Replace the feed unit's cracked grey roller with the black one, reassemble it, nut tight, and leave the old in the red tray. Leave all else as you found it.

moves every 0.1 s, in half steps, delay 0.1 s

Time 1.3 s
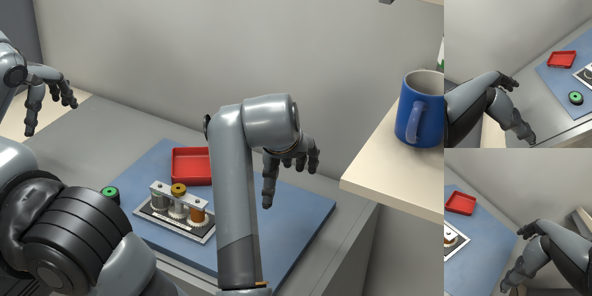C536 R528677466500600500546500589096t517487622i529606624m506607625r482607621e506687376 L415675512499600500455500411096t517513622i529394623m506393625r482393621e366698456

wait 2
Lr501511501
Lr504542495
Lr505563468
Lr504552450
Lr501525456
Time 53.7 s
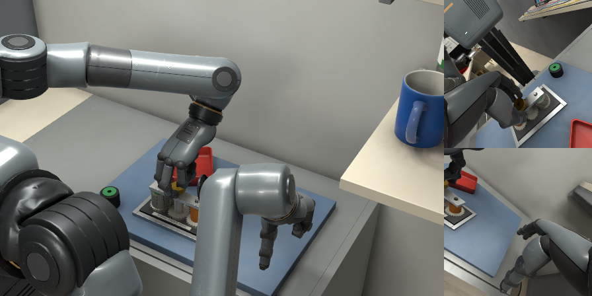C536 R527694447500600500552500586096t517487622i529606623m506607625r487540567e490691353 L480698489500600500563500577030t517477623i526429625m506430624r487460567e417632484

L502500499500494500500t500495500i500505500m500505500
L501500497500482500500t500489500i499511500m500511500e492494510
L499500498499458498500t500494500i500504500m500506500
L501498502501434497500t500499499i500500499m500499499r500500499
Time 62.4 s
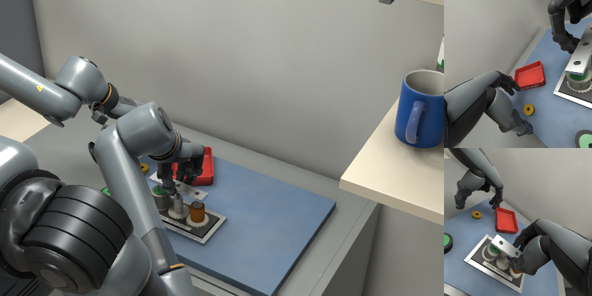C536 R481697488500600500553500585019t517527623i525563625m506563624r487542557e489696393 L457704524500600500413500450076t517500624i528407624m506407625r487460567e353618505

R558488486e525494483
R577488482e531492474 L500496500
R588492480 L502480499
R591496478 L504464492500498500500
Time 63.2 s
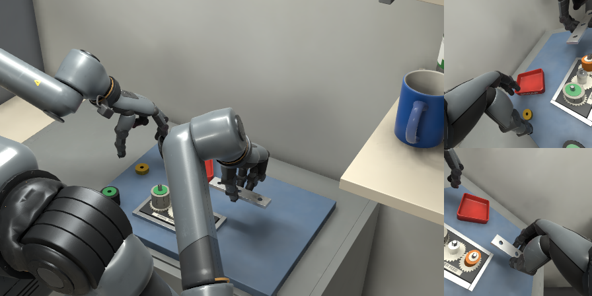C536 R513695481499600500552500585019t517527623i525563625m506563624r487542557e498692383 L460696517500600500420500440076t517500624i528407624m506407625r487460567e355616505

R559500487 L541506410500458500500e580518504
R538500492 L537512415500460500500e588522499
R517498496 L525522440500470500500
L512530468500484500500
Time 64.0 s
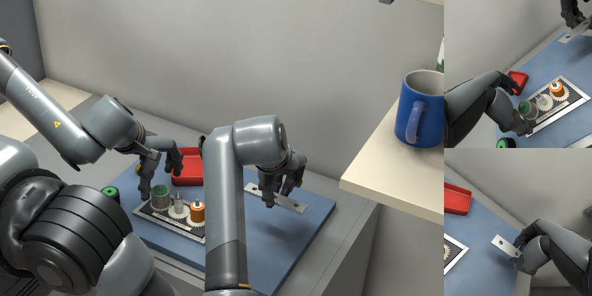C536 R527695478500600500553500585019t517527623i525563625m506563624r487542557e501690379 L470701494500600500449500414076t517500624i528407624m506407625r487460567e377623505

L500500500
hold
hold
L500512500t500495500i499507500m500505500
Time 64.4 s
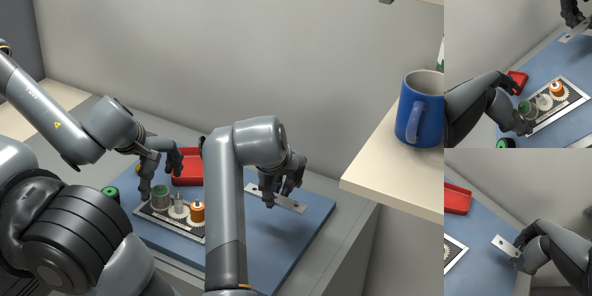C536 R527695478500600500553500585019t517527623i525563625m506563624r487542557e501690379 L470701494500600500449500414076t517500624i528407624m506407625r487460567e377623505

L502526499t500490500i499512500m500511500
L501528497t500489500i499513500m500512500
L500520500t500490500i499512500m500512500
L500510500t500490500i499512500m500512500
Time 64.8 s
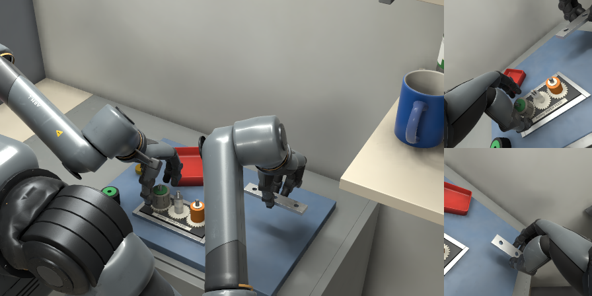C536 R527695478500600500553500585019t517527623i525563625m506563624r487542557e501690379 L470706494500600500449500414054t517490624i527420625m506418625r487460567e378626505

Lt500491500i499512500m500513500
Lt500491500i500505500m500506500
Lt500490500i500504500m500506500
L500500500t500499499i500501499m500501499
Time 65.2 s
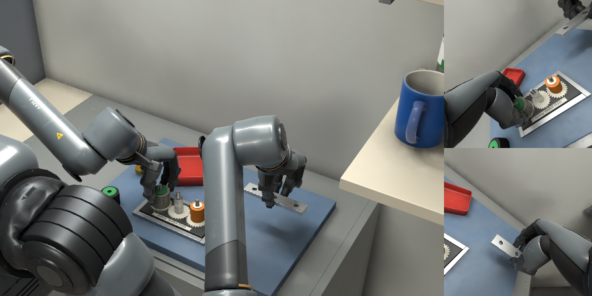C536 R527695478500600500553500585019t517527623i525563625m506563624r487542557e501690379 L470706494500600500449500414034t517480624i526430625m506430625r487460567e378627505

Rt500514496r500501499 Lt501494498i500505499m500504498r500500497
Lt501488497i499508498m500506497
L500498500r500500497
L499484498t501490498m500505499r500500497
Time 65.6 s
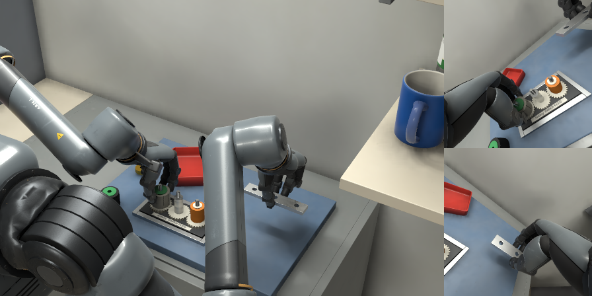C536 R527695478500600500553500585019t516527623i525563625m506563624r486543556e501690379 L470706494500600500449500414031t517480623i525432624m506432624r487460564e378627505

Re500502500 L500468500r500500497e498476501
L500456500r500500497
L500450500r500500497
L499454498
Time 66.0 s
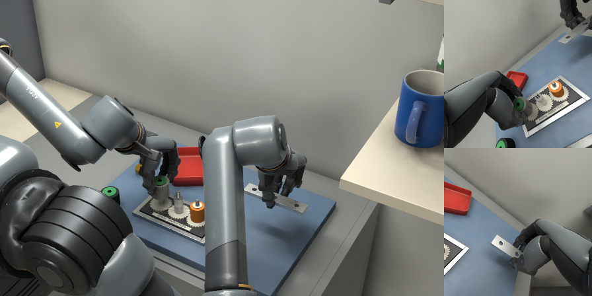C536 R527695478500600500553500585019t516527623i525563625m506563624r486543556e501690379 L470699494500600500449500414031t517480623i525432624m506433624r487460561e377623505

L500460500r500499497
L500474500
L500490500
L500498500500498500500r500499499
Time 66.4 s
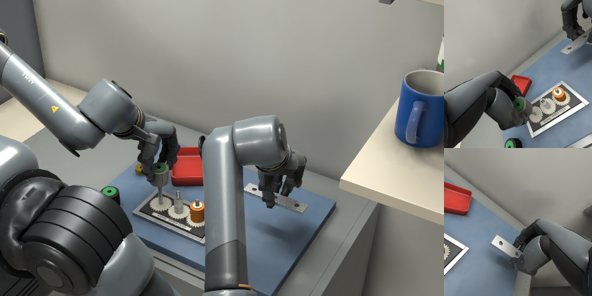C536 R527695478500600500553500585019t516527623i525563625m506563624r486543556e501690379 L470692494500600500449500414031t517480623i525432624m506433624r487459557e376619505

hold
hold
L507496517
L516492538e503490498
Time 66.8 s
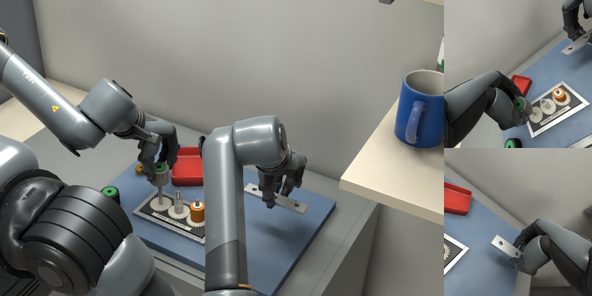C536 R527695478500600500553500585019t516527623i525563625m506563624r486543556e501690379 L471692494500600500449500414031t517480623i525432624m506433624r487458557e376619505

Rt502514496 L527492562e508492497
L537496581e515502497
L542498592t502489499i499507499r500499500e518508498
L541502593t502487498i499508499m500505499e524510496
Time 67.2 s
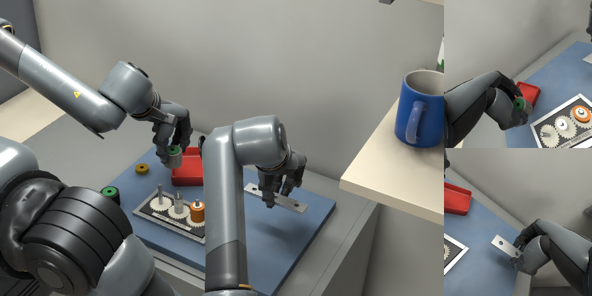C536 R527695478500600500553500585019t517527623i525563625m506563624r486543556e501691379 L477691509499600500449500414031t517480623i525432624m506433624r487458557e377618505

L538518585t502485497i499509498m500506498e530516494
L531538571502498499500
L518548541
L506548516
